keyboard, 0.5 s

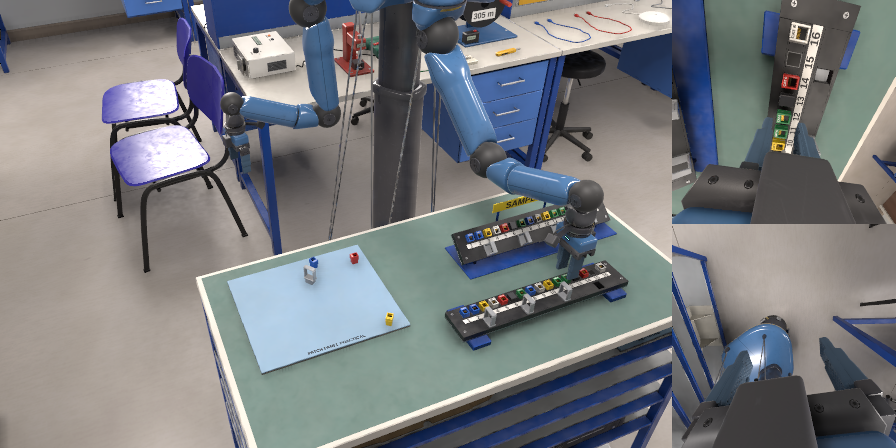R -361 1155 1809, 0 100 0, -52 0 85, 94. L 554 1070 1147, 1 100 -2, 35 -2 -93, 32. Base. Camera 1148, -2 62 78, 100 3 0

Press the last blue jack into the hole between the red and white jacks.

L> a102 r24 s22 k4 e26 l3
